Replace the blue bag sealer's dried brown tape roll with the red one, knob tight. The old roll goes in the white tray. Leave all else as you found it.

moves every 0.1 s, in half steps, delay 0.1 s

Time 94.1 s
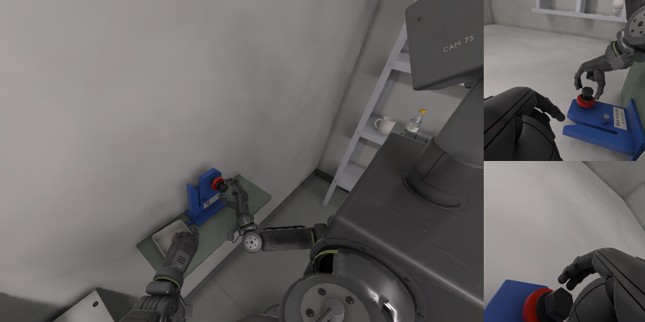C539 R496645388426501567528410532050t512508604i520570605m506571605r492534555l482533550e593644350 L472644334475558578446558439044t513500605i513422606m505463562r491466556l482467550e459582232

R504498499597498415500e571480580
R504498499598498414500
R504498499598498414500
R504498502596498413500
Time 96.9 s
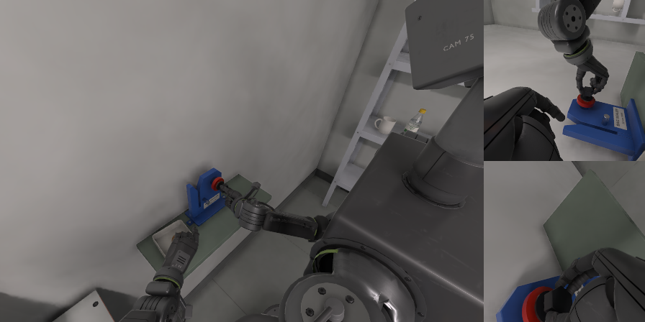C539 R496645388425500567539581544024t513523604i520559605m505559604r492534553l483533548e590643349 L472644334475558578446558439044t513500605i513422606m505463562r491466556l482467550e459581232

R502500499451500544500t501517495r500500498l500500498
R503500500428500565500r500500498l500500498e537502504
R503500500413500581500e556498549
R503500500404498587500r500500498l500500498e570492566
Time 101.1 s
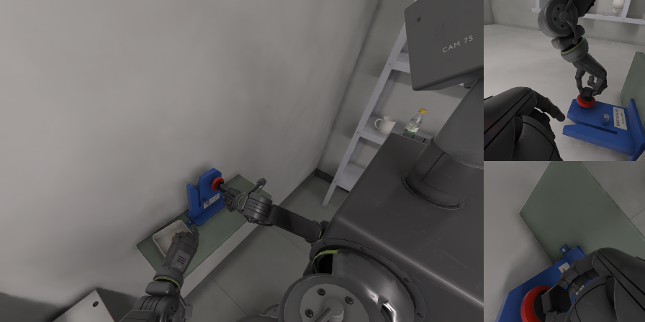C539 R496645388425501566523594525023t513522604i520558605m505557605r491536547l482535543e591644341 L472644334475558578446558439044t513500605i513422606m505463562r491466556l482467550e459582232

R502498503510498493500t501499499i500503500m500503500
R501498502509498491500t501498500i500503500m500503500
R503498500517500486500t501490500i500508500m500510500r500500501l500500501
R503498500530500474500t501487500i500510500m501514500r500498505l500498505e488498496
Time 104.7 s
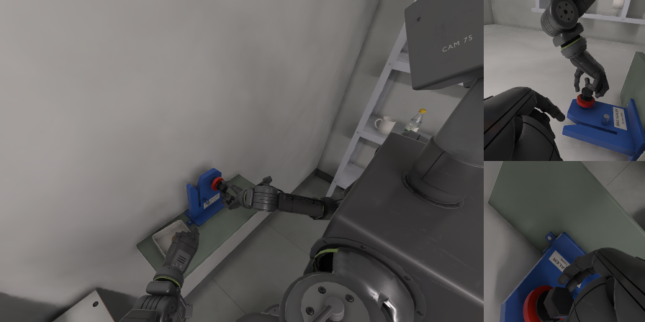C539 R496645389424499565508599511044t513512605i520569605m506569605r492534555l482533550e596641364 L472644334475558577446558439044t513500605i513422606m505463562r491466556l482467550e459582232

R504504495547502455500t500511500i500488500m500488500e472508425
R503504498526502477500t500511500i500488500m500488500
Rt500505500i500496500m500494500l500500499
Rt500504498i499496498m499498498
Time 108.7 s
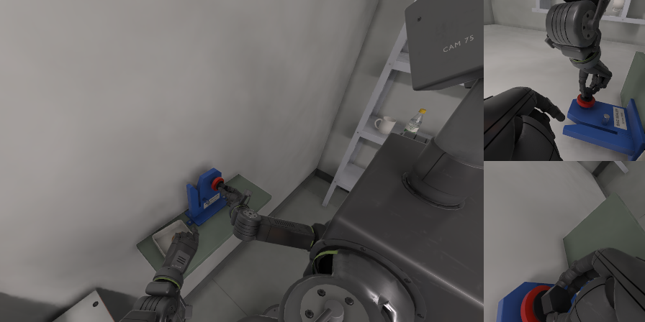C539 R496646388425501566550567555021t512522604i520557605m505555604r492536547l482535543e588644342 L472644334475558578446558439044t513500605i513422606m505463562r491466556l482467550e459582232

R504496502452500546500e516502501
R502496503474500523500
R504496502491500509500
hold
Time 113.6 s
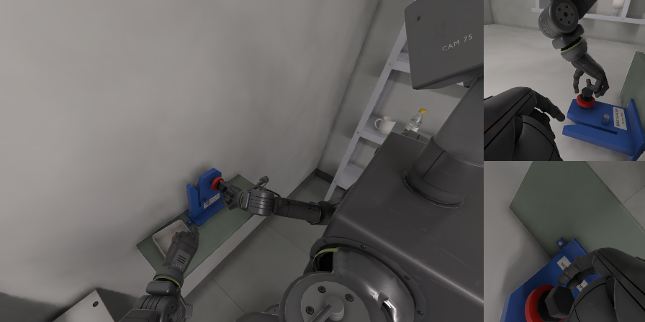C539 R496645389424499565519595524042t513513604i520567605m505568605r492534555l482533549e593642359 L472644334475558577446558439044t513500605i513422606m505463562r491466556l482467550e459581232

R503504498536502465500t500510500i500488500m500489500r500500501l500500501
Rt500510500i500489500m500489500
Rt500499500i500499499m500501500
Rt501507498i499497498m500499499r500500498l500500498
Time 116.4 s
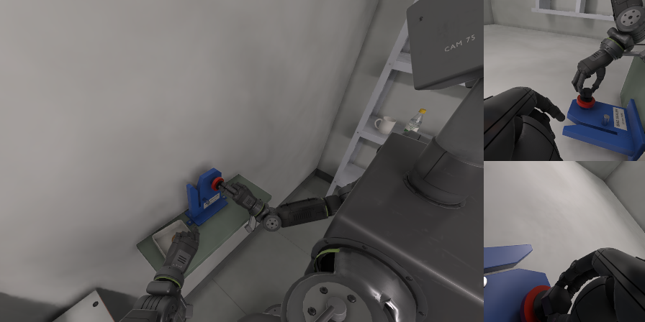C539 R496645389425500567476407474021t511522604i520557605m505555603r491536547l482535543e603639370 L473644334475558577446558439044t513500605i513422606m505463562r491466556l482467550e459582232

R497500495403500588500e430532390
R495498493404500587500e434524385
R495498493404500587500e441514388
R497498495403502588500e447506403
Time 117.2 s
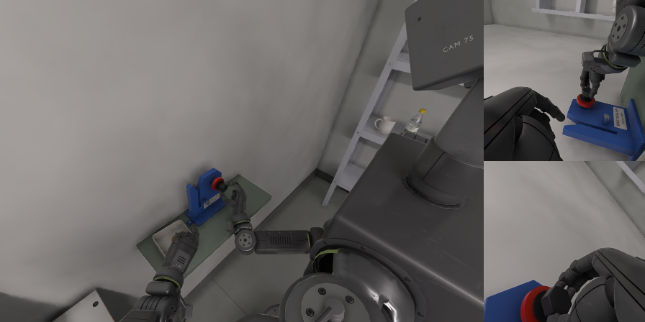C539 R496646389425501567561459568021t511522604i520556605m505555604r491536547l482535543e587643343 L472644334475558578446558439044t513500605i513422606m505463562r491466556l482467550e459581232

R498494497428500565500e494500502
R499494498451500544500t508518495
hold
R502494499491500509500
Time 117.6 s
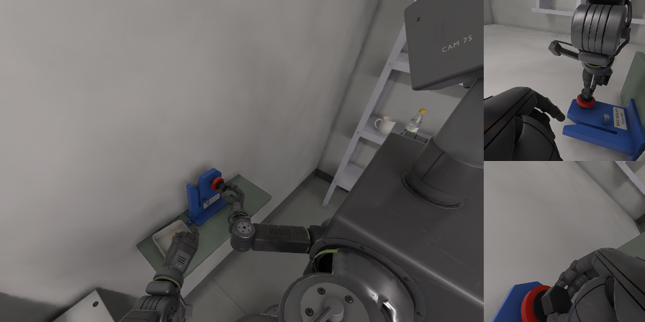C539 R496646389425501567565521573021t511522604i520557605m505555604r491536547l482535543e586643343 L472644334475558577446558439044t513500605i513422606m505463562r491466556l482467550e459582232

hold
R503494500501498502500
hold
Ri498490498m500493497
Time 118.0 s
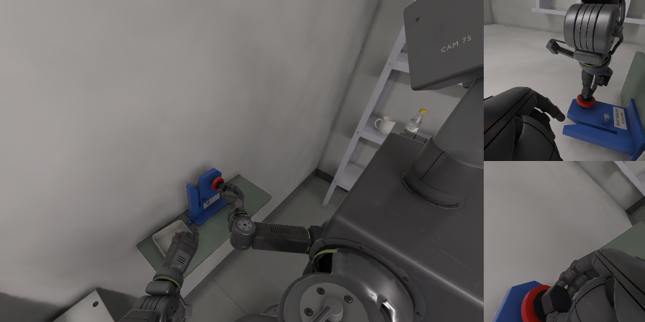C539 R496646388425501567565526572021t512523604i520558605m505556604r491536547l482535543e586643342 L472644334475558577446558439044t513500605i513422606m505463562r491466556l482467550e459582232

R504498499500500500500
hold
hold
hold
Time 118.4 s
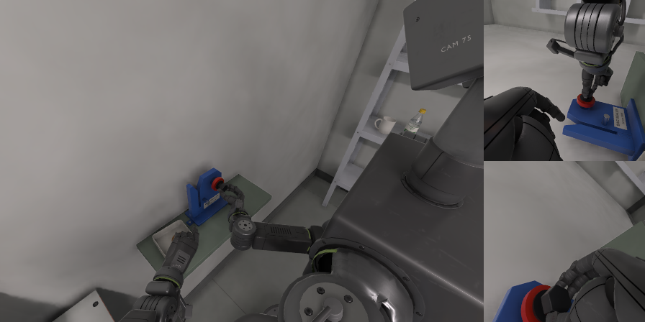C539 R496646388425501566564526572021t513523604i519558606m505555604r491536547l482535543e586643342 L472644334475558578446558439044t513500605i513422606m505463562r491466556l482467550e459581232

R503496500503500498500t504511497i499494498m500496498
R501494502507500495500t500502500i500499500m500499500
R501492502508500494500t499499500i500501500m500501500
R501494502508500494500t500498500i500501500m500502500
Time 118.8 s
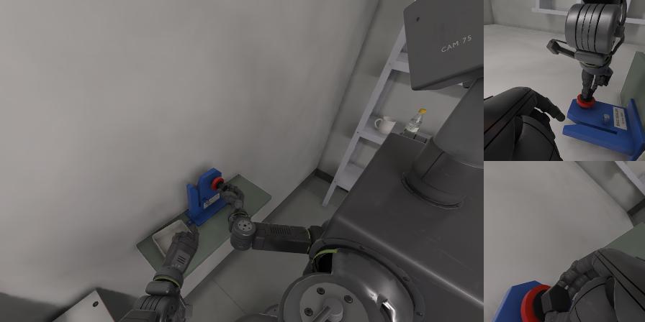C539 R496646388425501567565524572022t513522604i519558606m504555604r491536547l482535543e586643342 L472644334475558578446558439044t513500605i513422606m505463562r491466556l482467550e459582232

R501496502508500494500t501498500i500502500m500502500
R503498500510498490500t501498500i500503500m500502500
R503498500522498480500t501492500i500507500m501508501r500499502l500500501
R503500500538500466500t501488500i500511500m501515501r500499503l500499503e500500503
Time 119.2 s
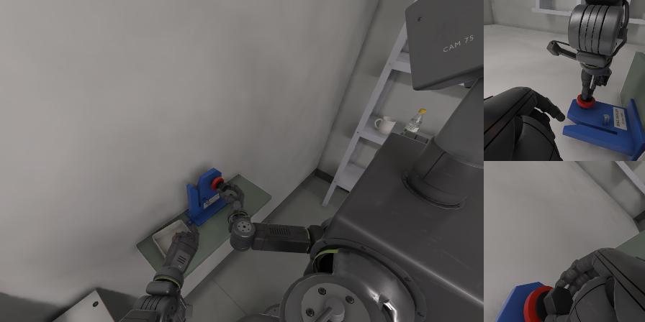C539 R495645389425500567566517574028t512519604i519561606m504559604r491536547l482535543e586643343 L472644334475558578446558439044t513500605i513422606m505463562r491466556l482467550e459582232

R503500500561500448500i500508500m502517501r500498506l501498505e500500497
R503500500578500431500t500494500m501507500r500500504l501499503e507502495
R503500498590500420500m500499500r500500502e514502492
R503500498594500415500r500500502l500500501e522504507
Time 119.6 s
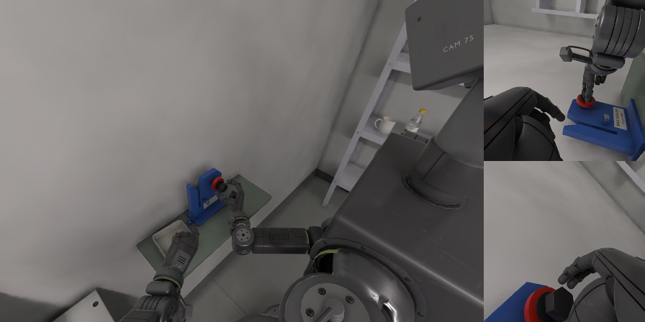C539 R495645389425500566564474572051t513508604i519570606m506575605r491534552l482533547e586643343 L472644334475558578446558439044t513500605i513422606m505463562r491466556l482467550e459582232

R503502498596500413500
R503502500597500415500t500502500i500499499m500498500r500499504l500499503
R503500500595498416500t500507500i500498500m500498500r500500502
R504500502595498416500t500502500i500499500r500500502
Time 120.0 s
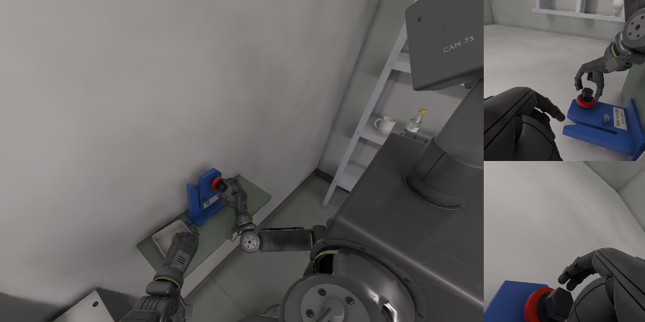C539 R495645388425501567532413537050t513508604i519570606m505570605r491534554l482533548e592644347 L472644334475558578446558439044t513500605i513422606m505463562r491466556l482467550e459582232

R504498502595498416500t500505500i500497500m500497500
R504498499594500417500t501512498i500492499m500493499r500500498l501501499
R504498499580500429500t500504500i500496500m500496500r501500500l501500500e561480562
R504498499563498446500t500507500i501492500m500492500r500500501
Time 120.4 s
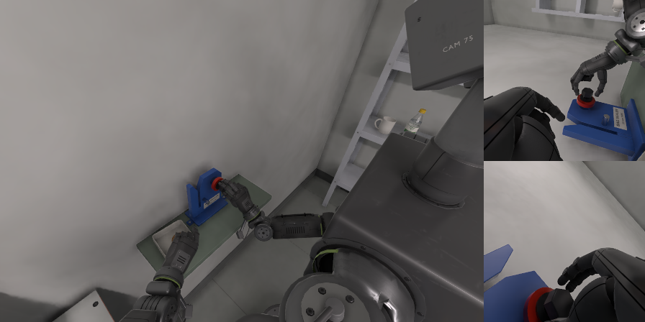C539 R495645389426500567482404480040t513514604i519566605m505567605r491534555l482532550e603642359 L472644334475558578446558439044t513500605i513422606m505463562r491466556l482467550e459582232

R503498500536498468500t499497501i500490501m500489501r500500501l500500501
Ri500489500m500488500
Rt500507499i499497499m500498499
Rt501520495i499494497m500495496r500500498l500500498
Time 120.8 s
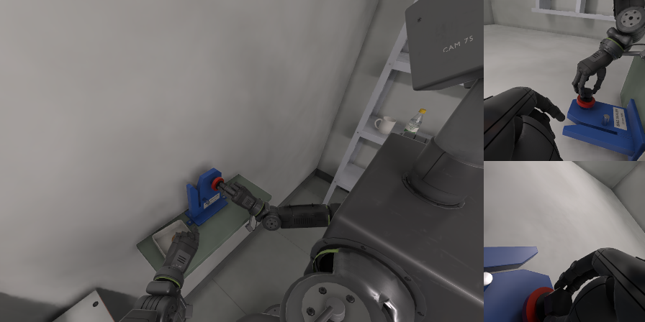C539 R496645388425500567459421454028t513517605i520557606m505558606r492534556l482533550e609640366 L472644334475558578446558439044t513500605i513422606m505463562r491466556l482467550e459582232

Rt503530490i499490495m500490494l501500498
R503498500498500504500i499487496m499488495r500500497
R503498498484500516500t503527490i498485496m499486495l501501498
R503498498466500531500r500500498
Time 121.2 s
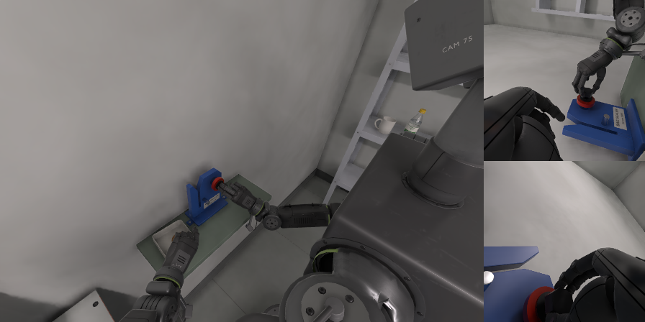C539 R496645389425500567460421455023t513522604i520557605m506558604r492534554l482533548e609640366 L472644334475558577446558439044t513500605i513422606m505463562r491466556l482467550e459582232

R502498499442500553500r500500498l500500498
R502498499422500569500r500500498l500500498
R502498499410500580500
R502498499406500585500i499486495r500500498l500500498
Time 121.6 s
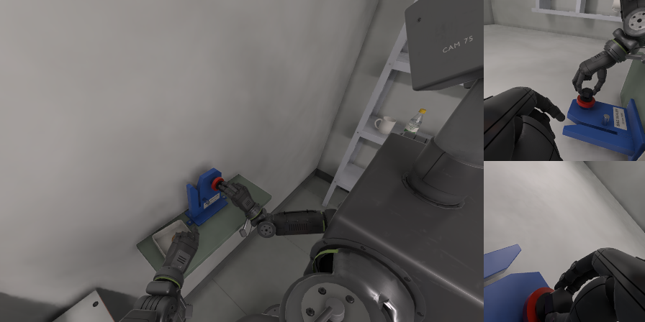C539 R495645389425500566484403482023t512521604i519556605m505557605r492534551l482533546e603642360 L472644334475558577446558439044t513500605i513422606m505463562r491466556l482467550e459582232

R502500499406502585500e435508431
R502500499408502581500
R502500499420502571500r500501498l500501499
R503500500439502555500e471498462
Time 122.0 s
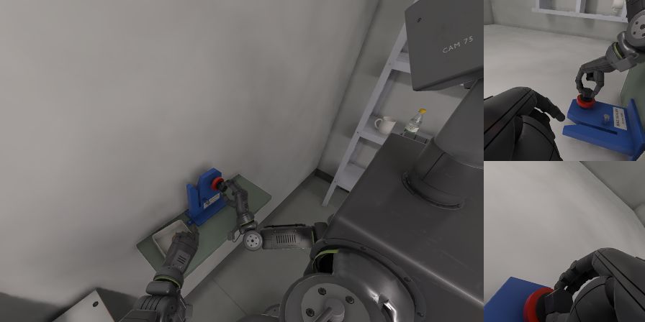C539 R495645389425500566534414538023t511522604i520556605m505558605r492534549l482533544e592644348 L472644334475558577446558439044t513500605i513422606m505463562r491466556l482467550e459582232

R502500499462500534500
hold
hold
Rt507527490r500501499l500501499
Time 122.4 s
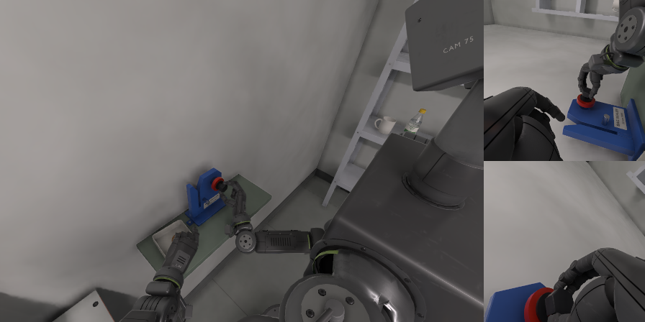C539 R495645389425500566553439559023t510522604i520556605m505559605r492535548l482534544e588644343 L472644334475558578446558439044t513500605i513422606m505463562r491466556l482467550e459582232

hold
R503502500498500501500t508530488i498485495m499483493
R503500500490500507500t508532486i497483494m499482492
R502500499481500515500t508533485e496498501
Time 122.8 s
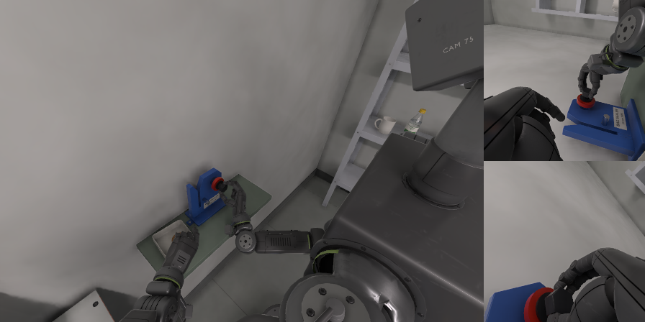C539 R495645389425500566553439559023t511522604i520556605m505558605r492536547l482535543e588644343 L472644334475558578446558439044t513500605i513422606m505463562r491466556l482467550e459582232

R502500499468500527500t507533485e491498509
R502498499459500539500i498482493m501484493r499501500e489498505
R503500500452500543500e491498504
R503498500451500544500e493498500
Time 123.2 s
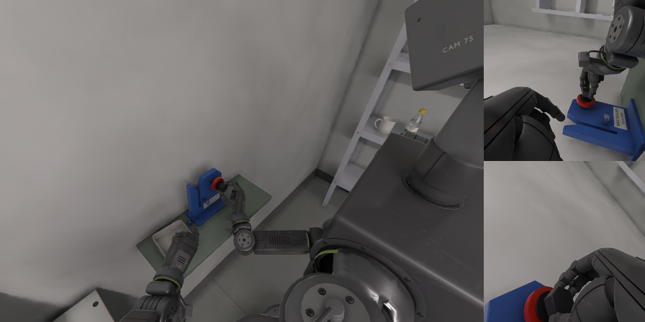C539 R495645389425500566560458568020t508523603i520556605m504557604r492536547l482535543e587644343 L472644334475558578446558439044t513500605i513422606m505463562r491466556l482467550e459582232

R504498499458500537500t513531485e495498503
R503500498466500529500
R503500498480500517500t517531486i495484494
Rt519531486m499483493
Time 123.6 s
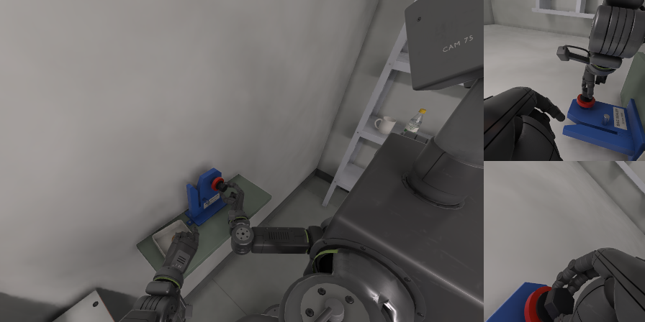C539 R495645389425500567567494574018t503525602i523554604m505557604r491536547l482535543e585643343 L472644334475558578446558439044t513500605i513422606m505463562r491466556l482467550e459581232

hold
Rt521531485i495483493
hold
Rt516525490i496486495m501487495
R504500499507498495500t507509499i498495499m500496499
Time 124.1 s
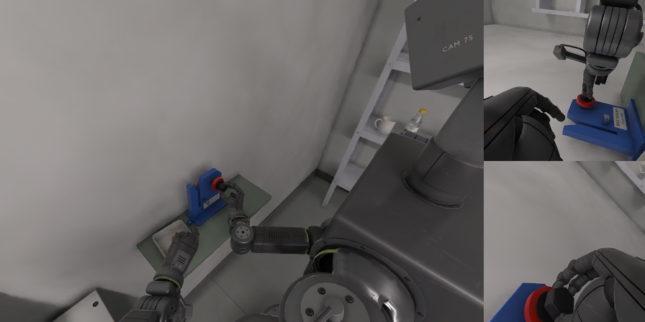C539 R495645389426500567567496574018t503525602i522554604m504557605r491536547l482535543e585643343 L472644334475558578446558439044t513500605i513422606m505463562r491466556l482467550e459582232

R504500499515498487500t500499500i500501500m500501500
R503500500524500478500t500499500i500501500m499501500
R502500499528500473500t500499500i500502500m500502500e500500497
R502500499529500475500t500498500i500502500m500502500
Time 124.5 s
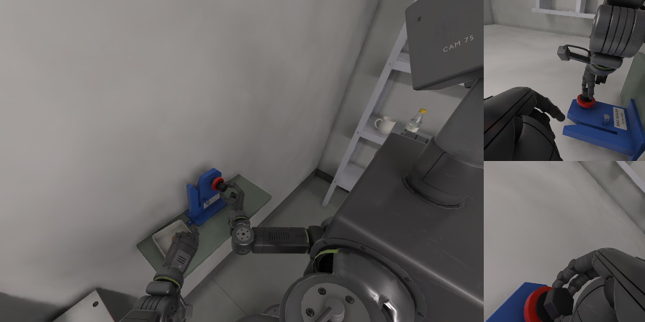C539 R495645389425500566566486574022t503523603i523556605m504558605r491536547l482535543e586643344 L472644334475558578446558439044t513500605i513422606m505463562r491466556l482467550e459582232

R503498498526500477500t500497500i500503500m500503500e504502492
R508498497517500486500t504490501i499509500m500509500r500500502l500499501
R514498492t506495501i498504500m501504500r500498505l501498503
R526496484507500495500t507492501i498508500m501508500r500499503l500499504e525502480
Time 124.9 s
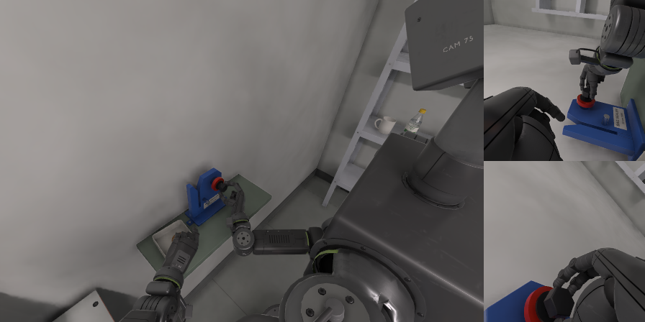C539 R496645388425500567562465570029t503520603i523560605m504562605r491536547l482535543e587644343 L472644334475558578446558439044t513500605i513422606m505463562r491466556l482467550e459582232

R538494478509500491500t506497501i498502500m501503500r500498505l500499503e538502466
R556490475519500485500t504492500i499508500m501508500r500499504l500499504e556502458
R569486476526500477500t502497500i499503500m501503500e571502470
R577482478534500471500t501493500i499507500m500507500l501500503e585500489
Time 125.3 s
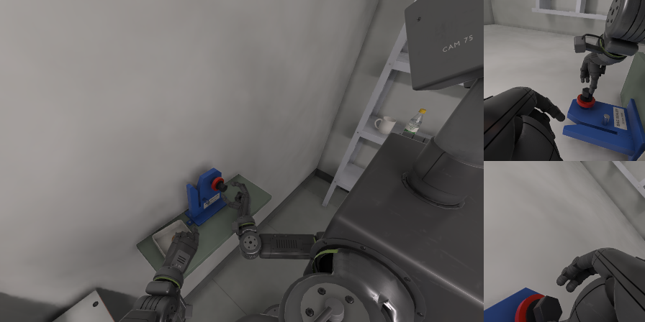C539 R501644385425501566560458568043t511512604i521567605m505569605r491534553l481533547e593644338 L472644334475558578446558439044t513500605i513422606m505463562r491466556l482467550e459581232

R579480481539500468500t501497500i500502500m500503500r500500501
R576478483539500468500t501492500i500508500m500508500
R570480485535500470500t501497500i500503500m500502500
R554484487528500478500t500493500i500507500m500507500
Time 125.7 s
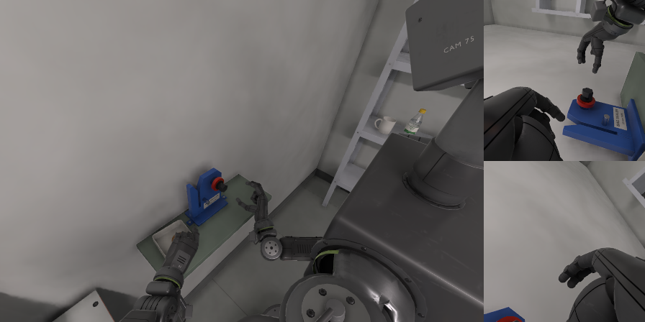C539 R515641381425501566549434556055t512507604i520573605m505576605r491534555l482533550e609643338 L472644334475558578446558439044t513500605i513422606m505463562r491466556l482467550e459582232

R538490491521500485500t500490500i500510500m500510500
R521494495511500492500t500486499i500510500m500512500
Ri500507500m500508500
Ri500505499
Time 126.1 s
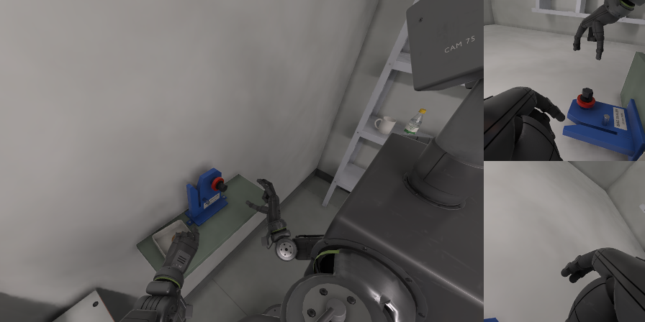C539 R522639379425500566540421546081t513493604i520586605m505588605r491534555l482533550e618642340 L472644334475558578446558439044t513500605i513422606m505463562r491466556l482467550e459582232

hold
hold
hold
hold
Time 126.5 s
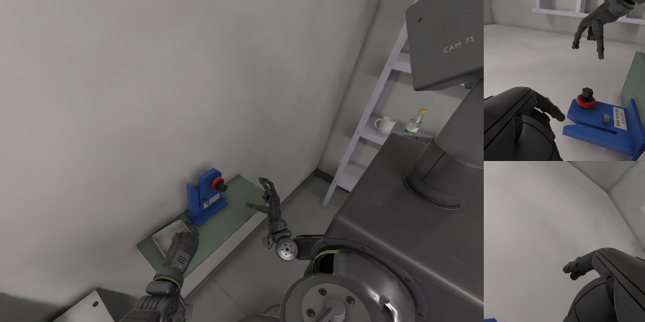C539 R523639379425500566540421546081t513490603i520589604m505590605r491534555l482533550e618642340 L472644334475558578446558439044t513500605i513422606m505463562r491466556l482467550e459582232

hold
hold
hold
hold
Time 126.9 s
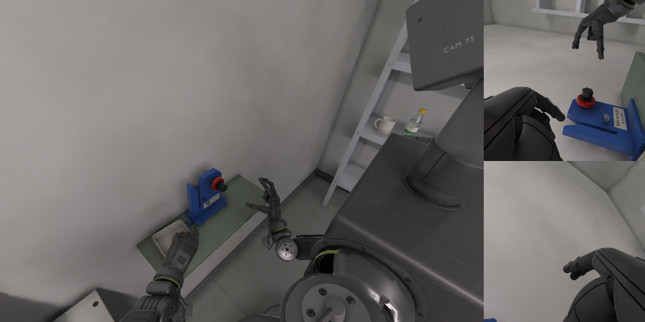C539 R522639379425500566541421546081t513490603i520589604m505590605r491534555l482533550e618642340 L472644334475558578446558439044t513500605i513422606m505463562r491466556l482467550e459582232

done
